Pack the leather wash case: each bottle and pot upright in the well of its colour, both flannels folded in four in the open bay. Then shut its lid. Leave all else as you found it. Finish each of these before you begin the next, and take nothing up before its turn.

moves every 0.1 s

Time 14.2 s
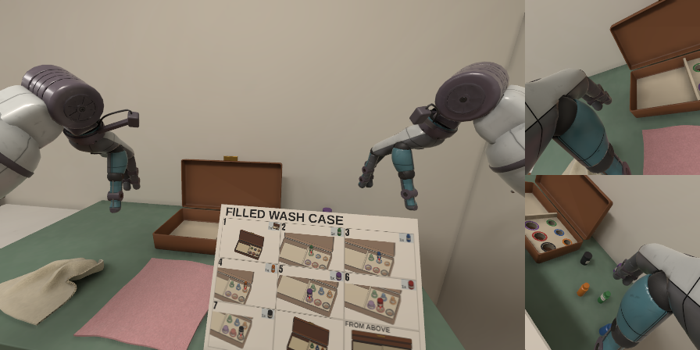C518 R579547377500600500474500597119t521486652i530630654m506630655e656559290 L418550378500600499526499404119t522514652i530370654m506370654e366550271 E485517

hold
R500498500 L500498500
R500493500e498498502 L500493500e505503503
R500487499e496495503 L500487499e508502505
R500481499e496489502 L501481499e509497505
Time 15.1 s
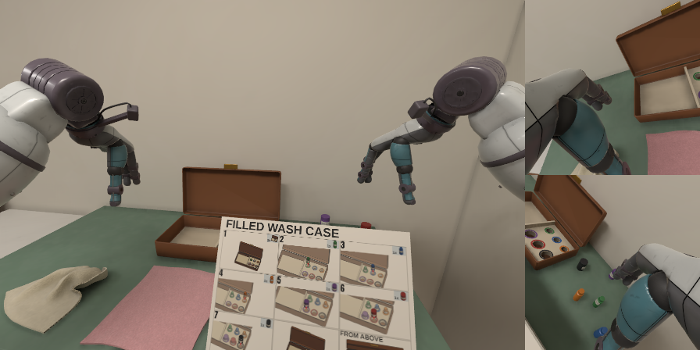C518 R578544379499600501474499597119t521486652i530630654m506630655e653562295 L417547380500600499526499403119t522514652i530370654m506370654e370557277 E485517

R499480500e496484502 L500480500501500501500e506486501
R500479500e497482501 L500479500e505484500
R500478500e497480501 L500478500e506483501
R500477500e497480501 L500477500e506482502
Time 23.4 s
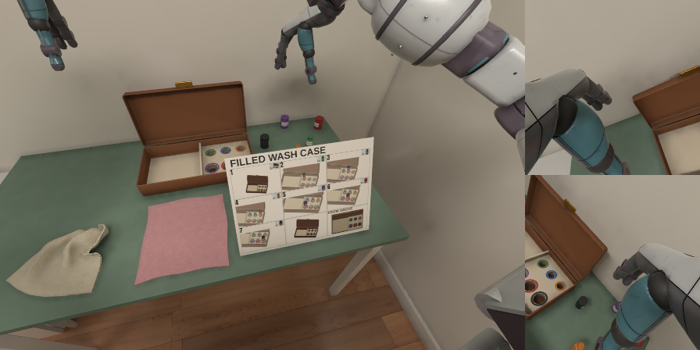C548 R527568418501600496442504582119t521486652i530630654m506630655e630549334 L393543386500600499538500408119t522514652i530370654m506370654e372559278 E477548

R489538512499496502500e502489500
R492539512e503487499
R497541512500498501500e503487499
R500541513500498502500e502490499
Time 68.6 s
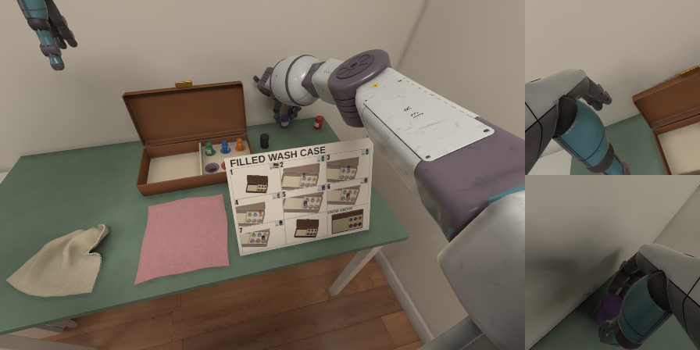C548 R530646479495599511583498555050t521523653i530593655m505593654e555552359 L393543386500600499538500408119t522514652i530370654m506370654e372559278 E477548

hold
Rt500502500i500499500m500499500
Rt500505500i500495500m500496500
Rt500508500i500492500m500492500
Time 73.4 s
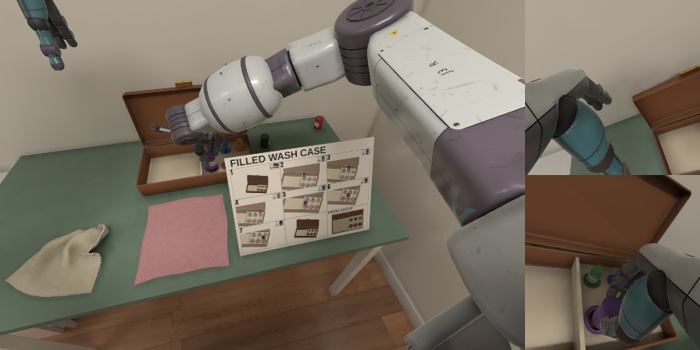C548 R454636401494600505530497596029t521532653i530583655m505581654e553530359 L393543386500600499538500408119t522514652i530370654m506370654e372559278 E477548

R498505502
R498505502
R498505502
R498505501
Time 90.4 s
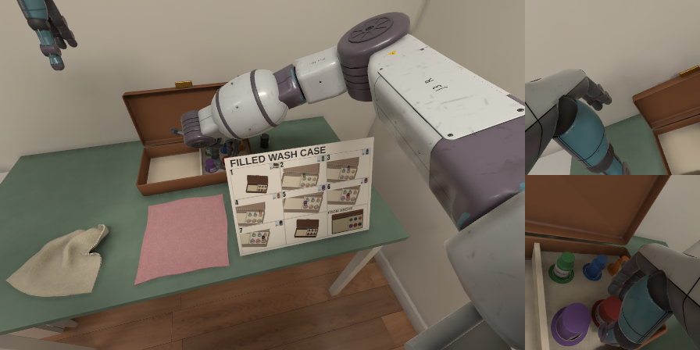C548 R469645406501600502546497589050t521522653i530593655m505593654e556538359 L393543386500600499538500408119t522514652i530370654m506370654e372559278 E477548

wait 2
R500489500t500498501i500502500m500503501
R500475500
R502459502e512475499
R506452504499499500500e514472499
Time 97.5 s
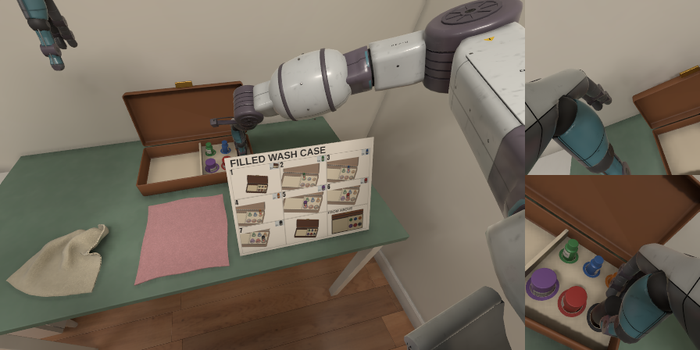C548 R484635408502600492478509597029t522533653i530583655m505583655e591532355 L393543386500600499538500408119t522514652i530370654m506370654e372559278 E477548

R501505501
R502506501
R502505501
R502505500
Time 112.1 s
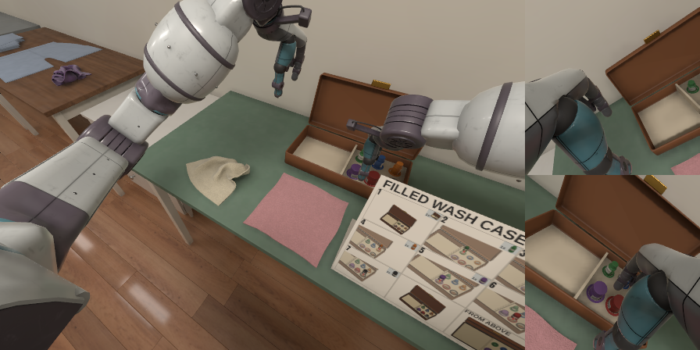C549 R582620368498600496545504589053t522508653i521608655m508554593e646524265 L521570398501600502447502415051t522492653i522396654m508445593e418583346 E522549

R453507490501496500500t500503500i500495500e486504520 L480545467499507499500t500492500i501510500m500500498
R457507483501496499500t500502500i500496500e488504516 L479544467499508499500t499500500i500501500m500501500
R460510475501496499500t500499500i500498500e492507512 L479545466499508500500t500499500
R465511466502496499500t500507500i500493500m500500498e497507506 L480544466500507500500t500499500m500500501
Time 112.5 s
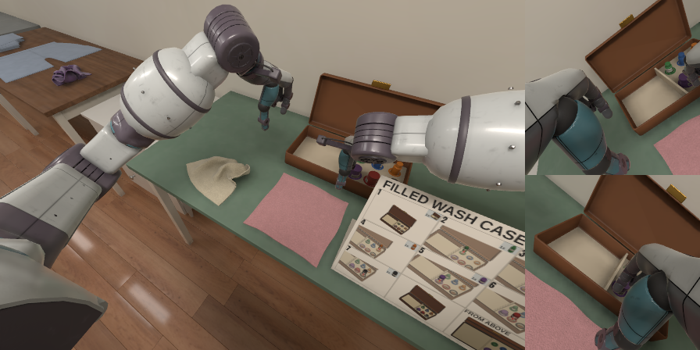C549 R565623362499600498541502591045t522512653i522602655m508554593e641526272 L513589384501600502438503421044t521487653i522400655m508446593e402593334 E522549

R469513459502496499500t500502500i500499500m500499500e499509503 L480544466500507499500
R472513454501495499500t500504500i500496500m500499500e500510501 L480544466500507499500
R473514452501495500500t500499500i500502500m500500501e499513501 L480544466500508500500
R474516451501496500500i500502500e500514502 L480546466499508500500
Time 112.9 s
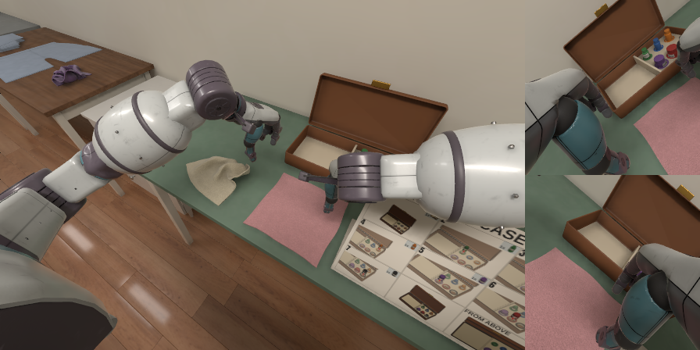C549 R551629342500600502534498594040t522516654i522599655m509554593e641530273 L504609369502600503430504429043t522485653i522399654m508446593e384598320 E522549

R477515452501496499500e499515503 L480544467500508499500
R481515452501496499500e499516502 L480545467500507499500
R486514453501496499500e501516499 L480544467500507499500
R494515454501496499500e504516495 L480543467500507500500
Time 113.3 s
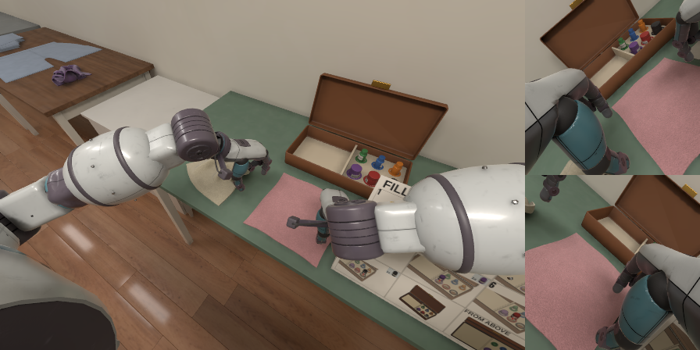C549 R544635323501600504529496596042t522515654i522601655m508554593e641537274 L496627356504600503423505436043t522485653i522399654m508446593e368597305 E522549

R499514457501496499500e507516491 L481541469500507500500e467483471
R502512464e507514491 L485534475500505500500
R502508475500498500500e505509492 L489524483500504499500
R501505487 L495513491
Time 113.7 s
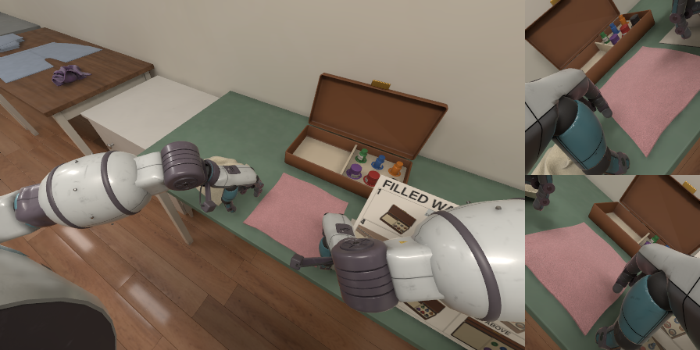C549 R544639310501600505525494597042t522515654i522601655m508554593e643542270 L490639346505600504419506442043t522485653i522399654m508446593e357591295 E522549

L498505497
hold
hold
hold
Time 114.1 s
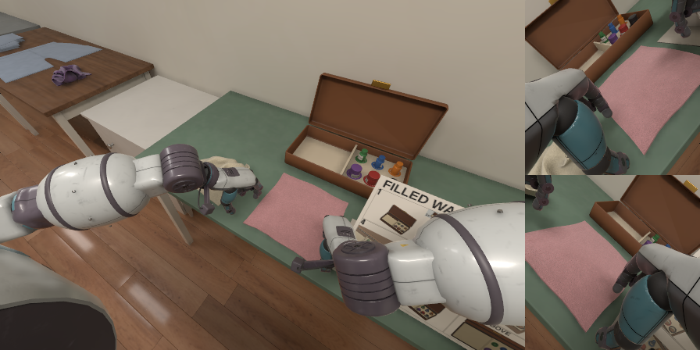C549 R544639309501600505525495597042t522515654i521601655m508554593e644542269 L490639346505600503419506442043t522485653i522399654m508446593e356591294 E522549

R497506501500501499500 L505506497500499500500
R494512503500502499500 L511512494500498500500
R491520505500503500500e487519514 L517520491499497500500
R490522507500504500500e485520515 L519522491500496500500
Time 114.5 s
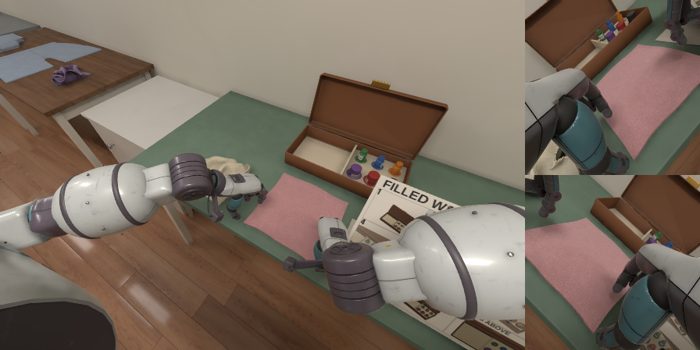C549 R542643310502600505527495596042t522515654i521601655m508554593e641547273 L493643344505600503420506440043t522485653i522399654m508446593e360597293 E522549

R491523505500503500500e487520513 L516523491
R494520503e490517508 L511520494501498501500
R497518501e494514504 L505518497
R499516500e496511502 L502515499
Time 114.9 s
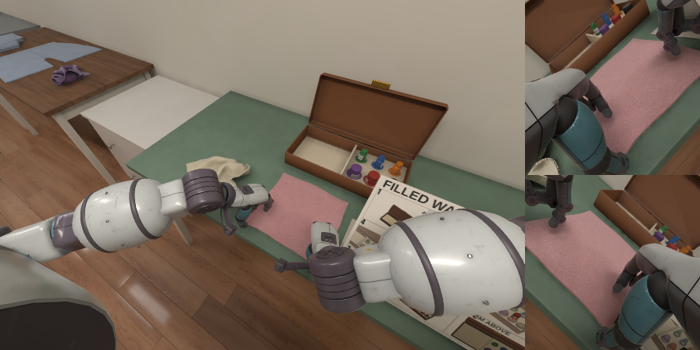C549 R539653312502600505530495595042t522515654i521601655m508554593e637553277 L498653341504600504422505438043t522485653i522399654m508446593e366607290 E522549

R500510500 L500510499
R500504500500501500500
hold
hold
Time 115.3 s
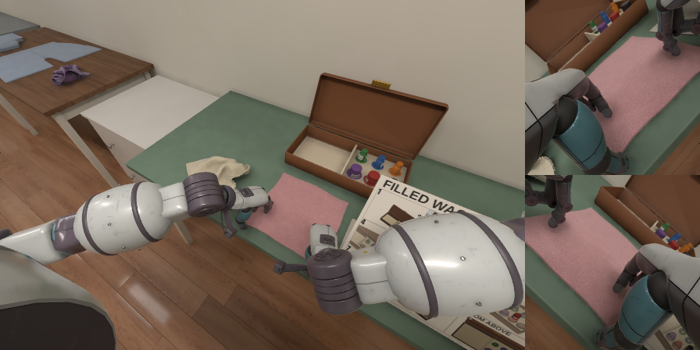C549 R539654312502600505531495595042t522515654i521601655m508554593e636555277 L498654341504600504422505438043t522485653i522399654m508446593e366608289 E522549

hold
hold
R500501500 L500501501
hold
L500501500
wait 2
R500500501t500503500i500497500 L501500501t500496500i500504500
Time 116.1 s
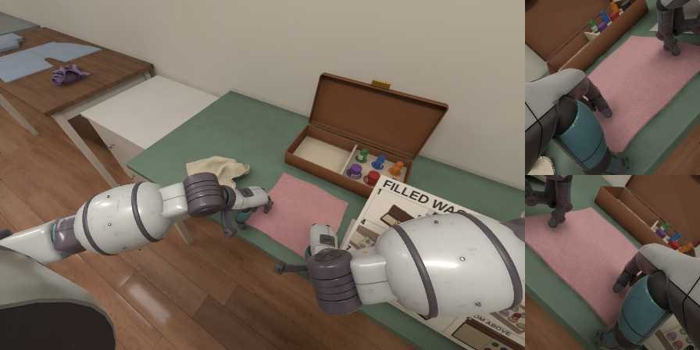C549 R539655312502600505531495595042t522515654i521601655m508554593e636555277 L498654341504600504422505438043t522485653i522399654m508446593e366608289 E522549

R501500502t500505500i500495500 Lt500495500i500505500
R501500503i500495500 L502500502t500495500i500505500
R501500503t500504500i500495500 L503500502t500496500i500505500
R501500503t500504500i500495500 L503500502t500496500i500505500
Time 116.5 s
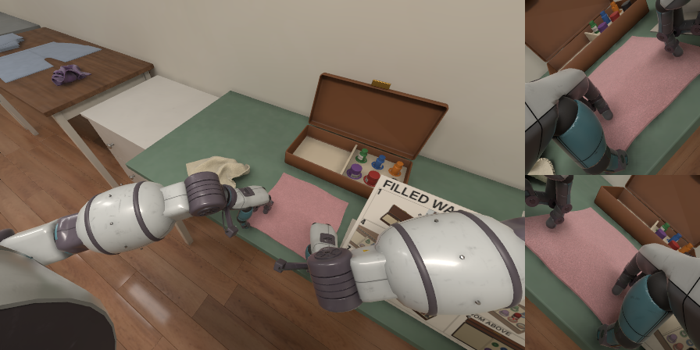C549 R540655313502600505531495595034t522520654i522595655m509554593e636555277 L499654342504600504422505438035t522480653i522405655m508446593e367608290 E522549

R501500504t500504500i500495500 L503500502i500505500
R501500504t500504500i501495500 L503500502t500496500i500505500
R501500503t500504500i501495500 L503500502t500496500i501505500
R501500503t500504500i500495500 L503500502t500496500i501505500
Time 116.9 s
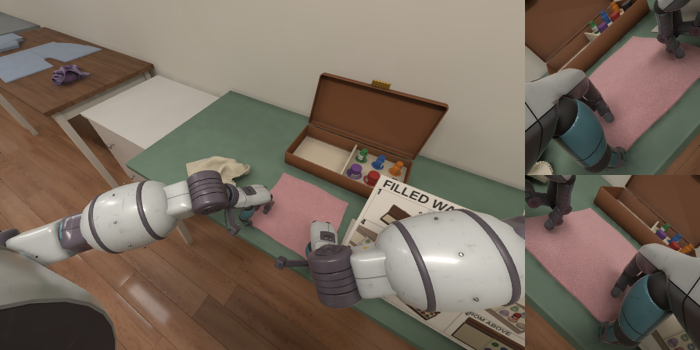C549 R540655314502600505531495595028t521524654i522590655m509554593e636555277 L500654342504600504422505438028t521476653i522410655m508446593e368609290 E522549

R501501503t500505500i500495500 L503500502t500496500i500504500
R501502504t500505500i500495500 L503500502t500496500i500504500
R501502504t500505500i501495500 L502500502t500496500i500504500
R502502504t500506500i501495500 L502500503t500496500i501504500
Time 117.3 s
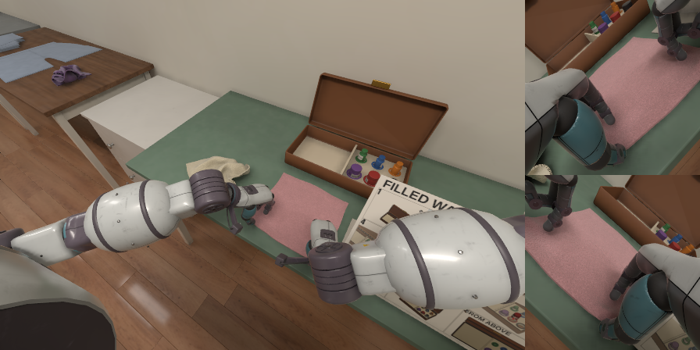C549 R540655315502600505531495595019t521529654i523584655m509554593e637555277 L501654343504600504422505438020t522471653i523416655m508446593e369610291 E522549

R502502504t500506499i500495500 L503500503t500495500i501504500
R502501504t500506499i500495500 L503500503t500495500i500504500
R501501504t500506500i500495500 L503501502t500495500i500504500
R501501503i501495500 L502502502t500495500i500504500
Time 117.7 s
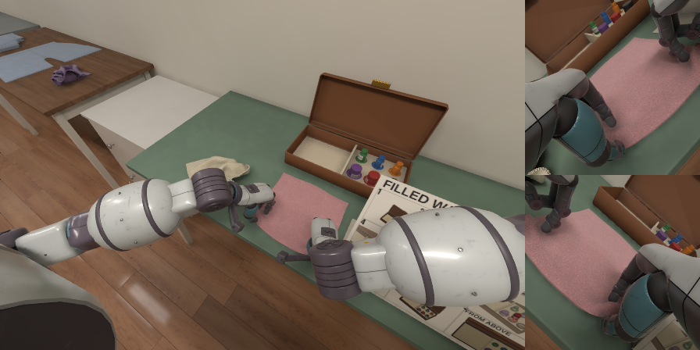C549 R541655317502600505531495595009t521536653i523577655m509554593e637554276 L502654344504600504422505438012t522465653i523421655m508446593e370611292 E522549

R501501503t500504500i501495500 L503502502t499495500i500504500
R501502503t500505500i501495500 L503502503t499495500i500504500
R501502503t500506500i500495500 L503502503t500495500i501504500
R501501502t500505500i500495500 L502503502t500495500i500505500
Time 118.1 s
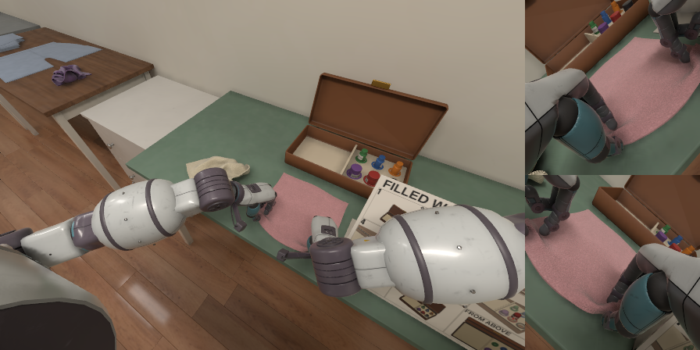C549 R541655318502600505531495595002t521540654i524571655m509554593e637554276 L503655345504600504422505438003t521459653i524426655m508446593e372612292 E522549

Rt500506500i501495500 Lt500495500i500504500
R500502501t500506500i501494500 Lt500495500i500504500
Rt500507499i501494499 L500501501t500495500i500505500
Rt500509499i501493498 Lt500495500i500505500
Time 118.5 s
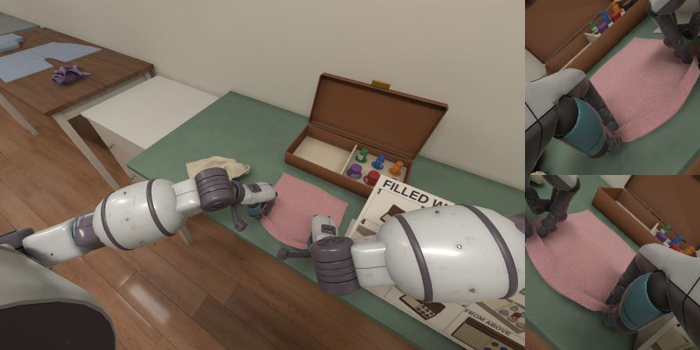C549 R542655319502600505531495595000t521543655i525568656m509554593e637554276 L504655345504600504422505438000t521454654i524430655m508446593e372612292 E522549

Rt500508498 L500502501t500494500i501506500
Rt501513496i502488496m500500497 Lt500492499i501507499
Rt501518494i503482494m500499496 Lt501493498
Rt501519494i503481494m500500496 Lt501486496i502513496m500500497
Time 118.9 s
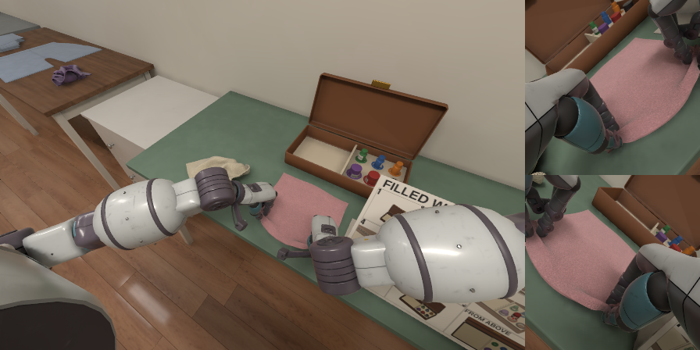C549 R542655319502600505531495595000t522545654i525568656m509554591e637554276 L504655346504600504422505438000t521454655i524432656m508446593e372612293 E522549

Rm500500496 Lt502480494i503518494m500501496
Rm500500496 Lt502478493i503518493m500500496
Rt501521494i503482494m500500496 Lm500500496
R501500500m500500496 L500501500i503519493m500500496
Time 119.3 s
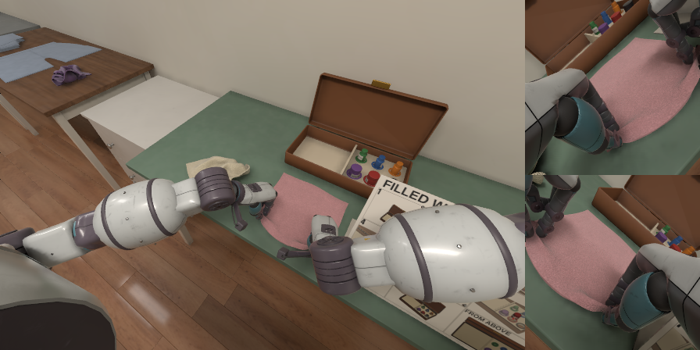C549 R541655319502600505531495595000t522544655i525566655m509554586e637554276 L504655346504600504422505438000t521454655i524432656m508446589e372612292 E522549

R501492502t501521493m500500496 L500492503m500500496
R501481506t501522493i503482493m500500496e502485500 L499481506499499500500m500500496
R500466510m500501497e502474501 L498466510500498499500m501500496
R498456511t501523493m500501498e502468501 L496457510500498499500m501500496
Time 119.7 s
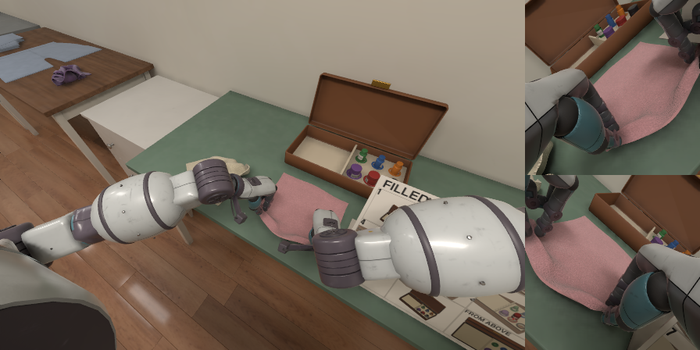C549 R542648321502600505531495595000t522543655i525566655m509554580e638549276 L504648347504600503423505437000t521453655i524432656m509446583e372610295 E522549

R495451509500501500500m500502498e501467503 L492451509500498500500m500500497
R492450507m500501499e498467505 L489449507499497501500m500499498
R490450505e495467506 L486450505499497500500m500499498
R488450505e494467506 L485449505500498500500m500499499
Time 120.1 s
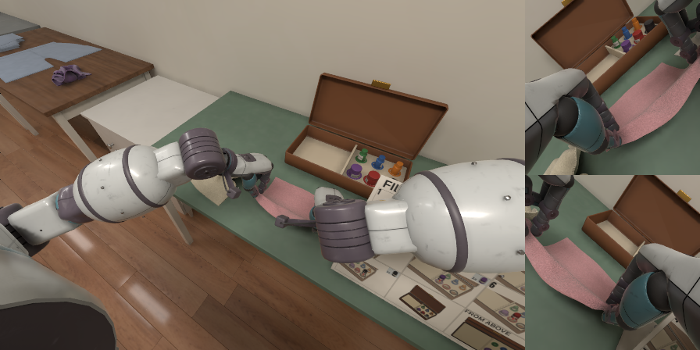C549 R539628324502600505532494595000t521545655i524568656m509556579e638536277 L500628351504600503425505434000t521453655i524432656m509445579e370602302 E522549

R488450504500501500500e494469505 L484449504500498500500
R488451504e493468505 L484450504499497500500
R489452504e494468503 L485452503
R490456503e493470502 L486456503499498501500
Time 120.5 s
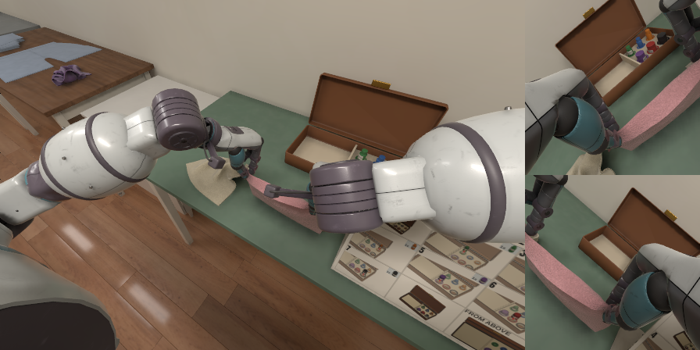C549 R534608326502600506533494594000t521545655i524568656m509556579e635523279 L493608352505600503428506431000t521453655i524432656m509445579e366592306 E522549

R491465503499501500500e494476502 L489464503
R494478503 L493477503500499500500
R500497506 L499497506500499500500
R506513511 L505513511
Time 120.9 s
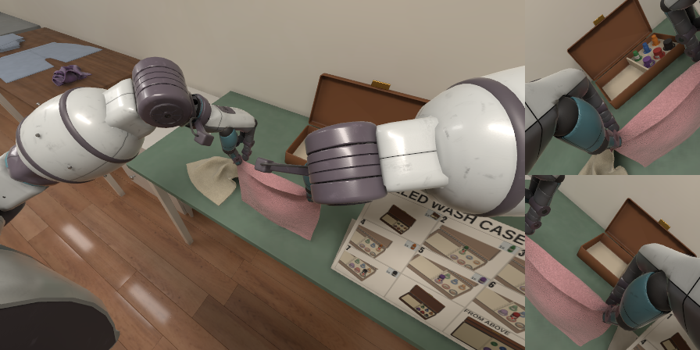C549 R532598327501600505534495594000t521545655i524568656m509556579e633517280 L490598354504600503428506430000t521453655i524432656m509445579e365587309 E522549

R512525517 L511525518
R516528524e507516496 L515528524
R519524529e507511494 L518524529
R521517533e508508492 L521517533
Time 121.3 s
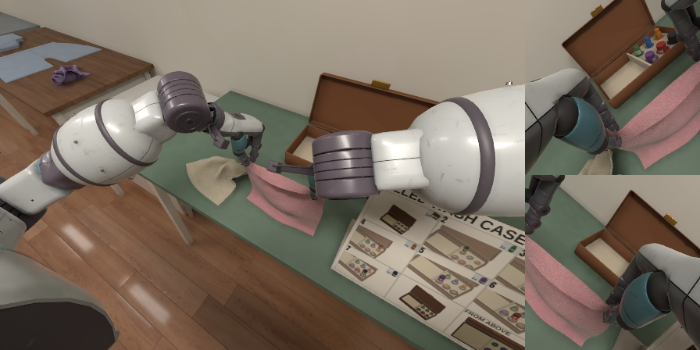C549 R537608335502600504534496594000t521545655i524568656m509556579e635522279 L496608362504600503429505430000t521453655i524432656m509445579e371594311 E522549

R522512535e509507491 L522511535
R523514535e509508492 L522514535
R522519534e505511496 L521519533
R520525531e503514498 L519524531
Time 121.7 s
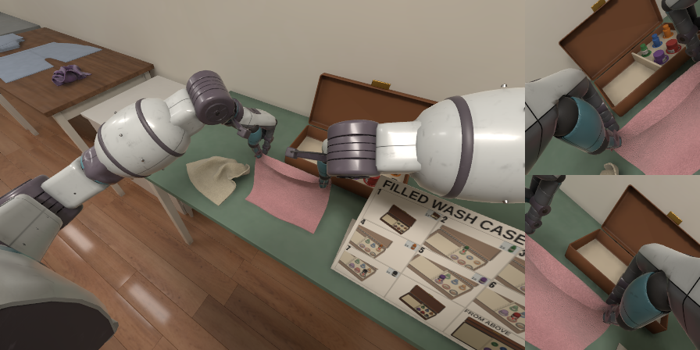C549 R546614350502600504534496594000t521546655i524568656m509556579e638526276 L505614376504600502429504430000t521453655i524432656m509445579e384601317 E522549

R517530527e502518500 L517529527
R516532525e501519501 L515532525
R515535523e500521502 L514535522
R514533522e499519502 L513532522
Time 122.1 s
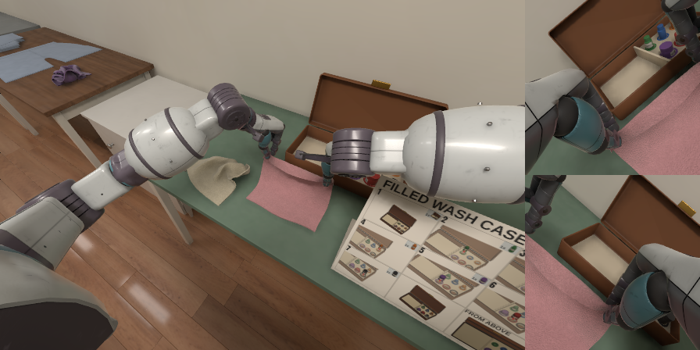C549 R553626360502600504534496594000t521546655i524568656m509556579e638533277 L511627386504600502429504430000t521453655i524432656m509445579e392607319 E522549

R512527518e498515502 L511527518
R509521513e500511501 L508521513
R505511506 L503511506
L501503502
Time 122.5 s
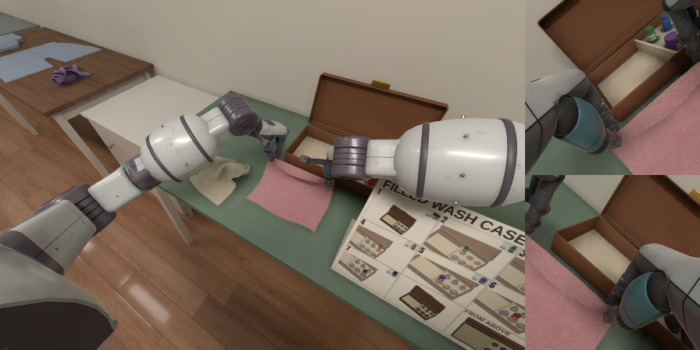C549 R557635365502600504533496594000t521546655i524568656m509556579e637537278 L515635392504600503429505430000t521453655i524432656m509445579e397610319 E522549

R500499500
hold
hold
hold
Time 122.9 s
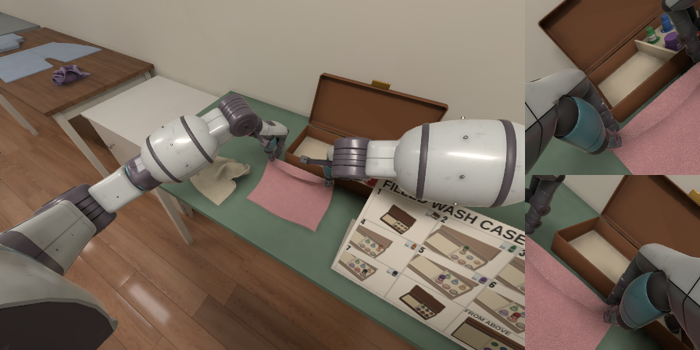C549 R557635365502600505533495594000t521546655i524568656m509556579e637538278 L515635392504600503429505430000t521453655i524432656m509445579e397610319 E522549

hold
hold
hold
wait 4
R494501493500497500500 L496501490500501500500
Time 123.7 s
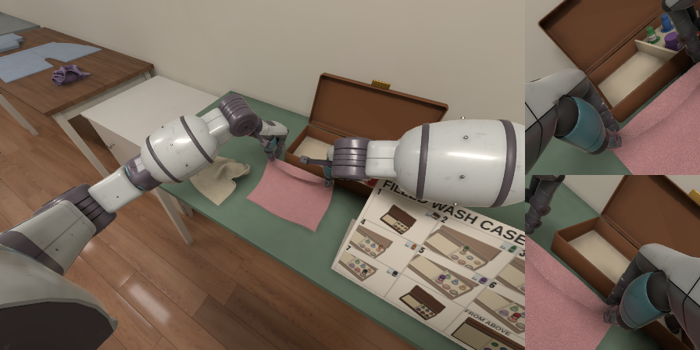C549 R557635365502600505533495594000t521546655i524568656m509556579e637538278 L515635392504600503429505430000t521453655i524432656m509445579e397610319 E522549

R487503484500494500500 L491503479500503500500
R479506475500491500500e502503498 L486506467500504500500
R476507471500490500500e502503498 L484507462500505500500
R476511470500491500500e500507500 L484511461500505500500
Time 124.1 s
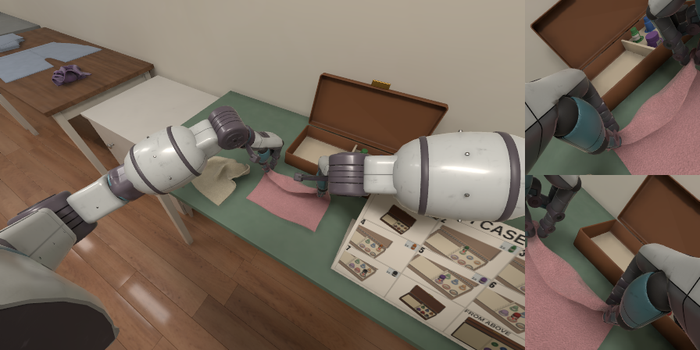C549 R548637356501600505521495598000t521546655i524568656m509556579e638539277 L510637379504600504425506434000t521453655i524432656m509445579e388609313 E522549

R480515471500494500500e499512500 L484515466
R483520473e497517502 L485520470
R485521476e496518503 L487522475499501500500
R489525481e496520503 L490524481
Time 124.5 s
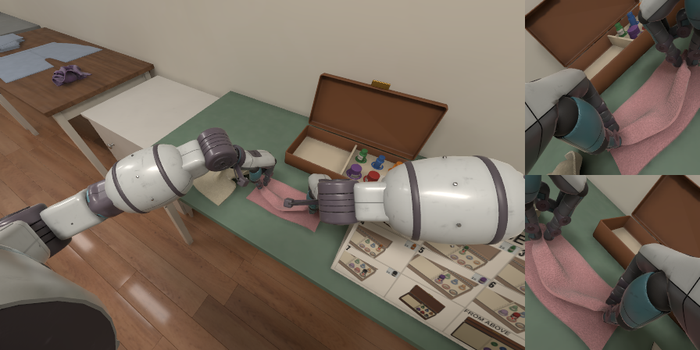C549 R542644346501600505518495598000t521546655i524568656m509556579e637545278 L504644368504600504423506436000t521453655i524432656m509445579e378609304 E522549

R493524488e497518502 L493523489
R499522497e497514501 L498521498
R502518504e498510501 L502519503
R503511505 L503512504
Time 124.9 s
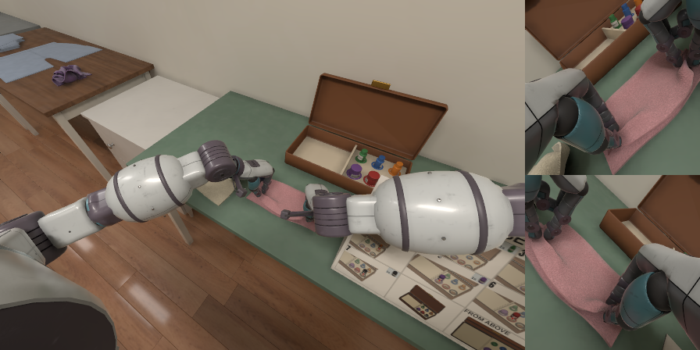C549 R541653344501600505518495598000t521546655i524568656m509556579e635551279 L503653366504600503423505436000t521453655i524432656m509445579e376610301 E522549

hold
R500500500 L500500501
hold
hold
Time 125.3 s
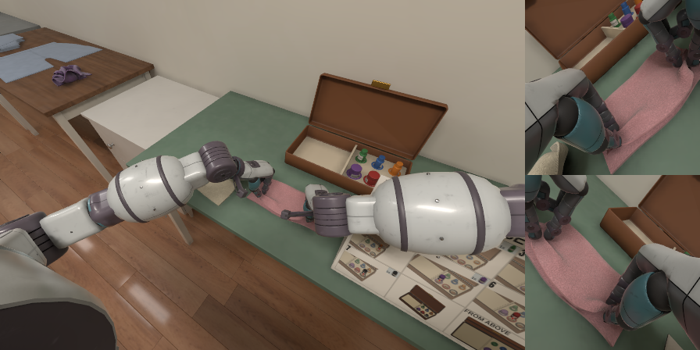C549 R541654344501600505518495598000t521546655i524568656m509556579e635552279 L503654367504600503423505436000t521453655i524432656m509445579e377611301 E522549

hold
hold
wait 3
R500500498t502516495i503484495m500500501 L499501500t502484495i503515495m500500501
R500500497t501497499i500503500m500499506 L498501498t501503499i500496500m500501506
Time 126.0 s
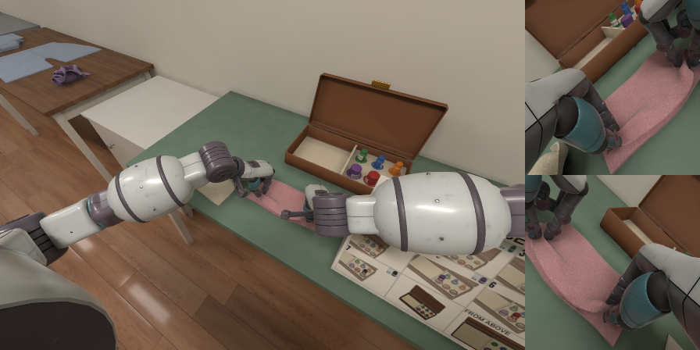C549 R541654344501600505518495598000t521546655i524568656m509556579e635552279 L503654367504600503423505436000t521453655i524432656m509445579e377611301 E522549

R499501496t500476500i497525501m500500507 L497500497t500525500i497471501m500499509
R499501496t500471498i496531500m500498510 L496500497t501530499i497470499m500501511
R499500496t500474498i497533496m500499509 L496500498t500530498i497470496m500501508
R500500496t500488499i498523494m500499505 L497501497t500514498i499488497m500500503
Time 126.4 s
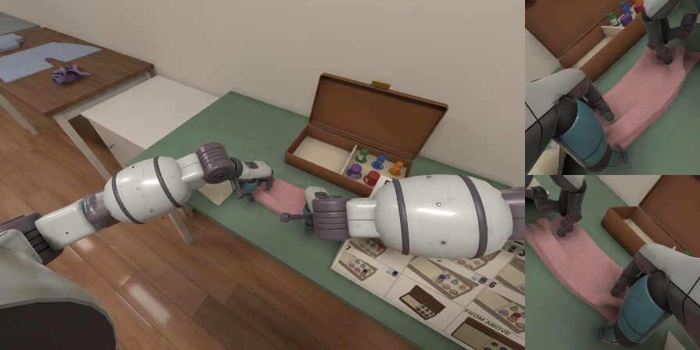C549 R541654343501600505518495598031t521522654i522592657m509554589e636552278 L502654366504600503423505436032t522477654i522405656m509446590e375610300 E522549

R499500496i499511497m500501503 L497500497t500504500i500497500m500500502
R499500496i500499501 L497500497
R499500496i501494502 L497499498
R500500495 L497500497
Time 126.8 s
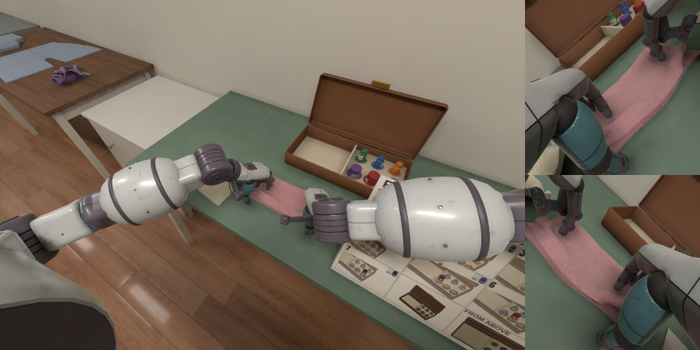C549 R540654341501600505518495598045t521514653i521604654m509555593e636553278 L500654364504600503423505436043t521486654i522399655m509446593e374609299 E522549

R500500495 L497500497
R499500496 L497500497
R499500496e500498501 L496500497
R499500496 L496500498
